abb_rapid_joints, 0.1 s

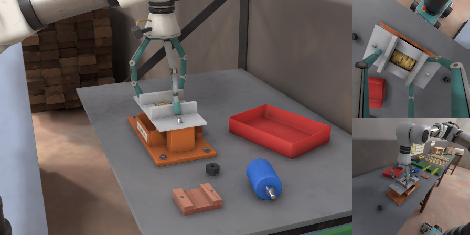R joints 114 17 -97 117 103 -81 2, 471 79 897, 0 0 -100, -11 99 0, 127, tips 0 -98 199, 48 28 200, -49 28 199. Torso joints 250. Camera 270 -1012 1297, 19 90 -38, 98 -21 -2
MoveAbsJ [113.6,16.8,-97.2,117.2,102.7,-80.9,2.0], vmax, fine, tool0;
g_MoveTo 126.9;
Set_thumb [0.0,-98.1,198.8];
Set_index [47.9,28.0,199.8];
Set_middle [-48.6,27.8,199.5];
Set_torso [250.4];

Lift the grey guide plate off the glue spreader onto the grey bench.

MoveAbsJ [113.3,17.2,-97.5,117.7,102.2,-80.6,2.0], vmax, fine, tool0;
Set_thumb [0.0,-97.9,199.1];
Set_index [47.6,27.7,199.9];
Set_middle [-48.7,27.8,199.4];
